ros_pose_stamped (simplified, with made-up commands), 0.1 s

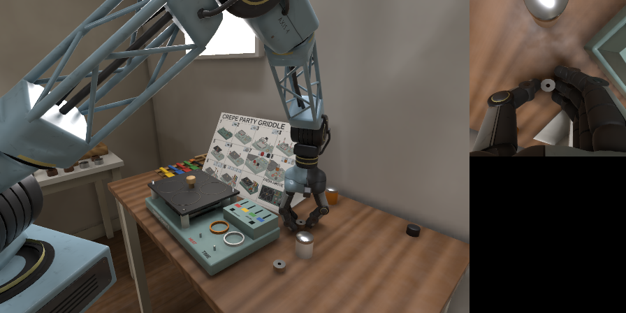R 609 -385 25, -1 2 -100, -15 99 3, 26, tips 0 -25 176, 30 20 178, 0 24 178, -30 20 178. Base. Camera -105 -478 484, 87 36 -34, 38 -93 -3
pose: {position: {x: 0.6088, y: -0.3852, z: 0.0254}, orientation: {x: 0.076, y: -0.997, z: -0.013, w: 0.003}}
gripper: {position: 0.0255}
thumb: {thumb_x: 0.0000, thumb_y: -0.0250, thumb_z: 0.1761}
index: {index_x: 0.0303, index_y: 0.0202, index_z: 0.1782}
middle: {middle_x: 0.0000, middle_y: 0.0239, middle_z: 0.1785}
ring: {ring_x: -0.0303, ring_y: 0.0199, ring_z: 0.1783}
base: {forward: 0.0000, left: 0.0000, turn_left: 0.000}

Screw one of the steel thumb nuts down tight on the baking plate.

pose: {position: {x: 0.6088, y: -0.3847, z: 0.0247}, orientation: {x: 0.076, y: -0.997, z: -0.013, w: 0.002}}
gripper: {position: 0.0095}
thumb: {thumb_x: 0.0000, thumb_y: -0.0205, thumb_z: 0.1735}
index: {index_x: 0.0303, index_y: 0.0173, index_z: 0.1767}
middle: {middle_x: 0.0000, middle_y: 0.0166, middle_z: 0.1759}
ring: {ring_x: -0.0303, ring_y: 0.0169, ring_z: 0.1767}
base: {forward: 0.0001, left: 0.0000, turn_left: 0.000}
